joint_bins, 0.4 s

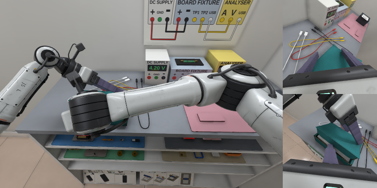R joints 86 1 -90 105 -136 84 82, 463 144 926, 62 28 -73, 41 -91 0, 0. L joints 57 29 -37 80 -96 81 -8, 585 82 926, 17 -69 -70, -71 -58 40, 100. Torso joints 304. Base. Camera 153 -6 1281, 75 -5 -66, -7 -100 0

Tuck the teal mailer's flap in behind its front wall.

128 123 137 111 156 130 110 0 124 132 128 134 129 125 109 199 128 128 128 128
